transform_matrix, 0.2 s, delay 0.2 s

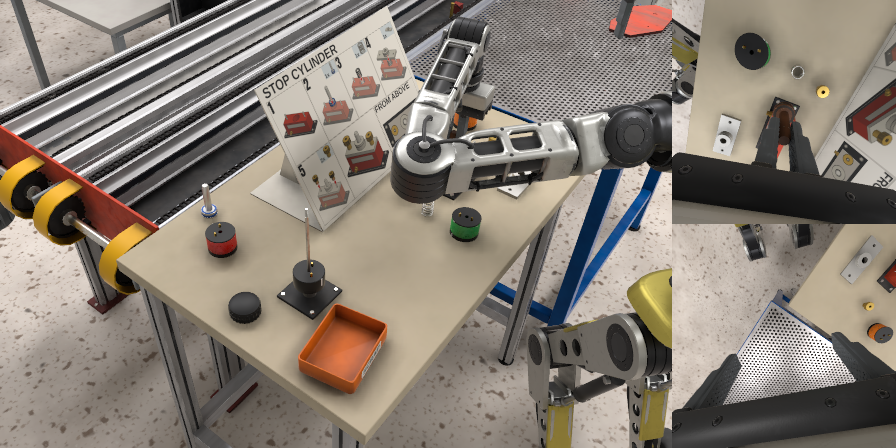R 402 -32 1092, 0 0 -100, 0 100 0, 110. L 295 379 955, 1 0 -100, 63 77 0, 13. Base. Camera -681 773 1699, 72 -12 -68, -17 -99 0
right matrix: -1.000 0.000 -0.001 0.402 0.000 1.000 0.001 -0.032 0.001 0.001 -1.000 1.092; gripper: 0.110
left matrix: -0.773 0.635 0.005 0.295 0.635 0.773 -0.003 0.379 -0.006 0.001 -1.000 0.955; gripper: 0.013
base: 0.000 0.000 0.000

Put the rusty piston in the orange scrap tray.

right matrix: -1.000 0.000 0.000 0.402 0.000 1.000 0.001 -0.032 0.000 0.001 -1.000 1.092
left matrix: -0.878 0.480 -0.001 0.221 0.480 0.877 0.004 0.437 0.003 0.003 -1.000 0.938; gripper: 0.000
